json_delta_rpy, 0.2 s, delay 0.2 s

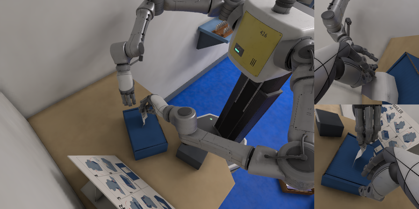R 680 -60 145, -7 1 -100, 23 97 -1, 24, tips 15 31 134, 25 70 135, 7 71 135, -11 71 132. L 647 49 176, 51 -36 -78, -2 90 -43, 0, tips 18 -49 134, 28 -55 135, 6 -52 134, -11 -50 130. Base. Camera 799 522 814, -26 -59 -77, -93 36 4

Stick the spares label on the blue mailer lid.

{"left": {"position": {"x": -0.5, "y": -0.1, "z": -3.2}, "rotation": {"roll": 1.3, "pitch": -4.0, "yaw": 0.3}, "thumb": {"thumb_x": -0.1, "thumb_y": -0.7, "thumb_z": 0.1}, "index": {"index_x": 0.6, "index_y": -1.0, "index_z": 1.5}}}
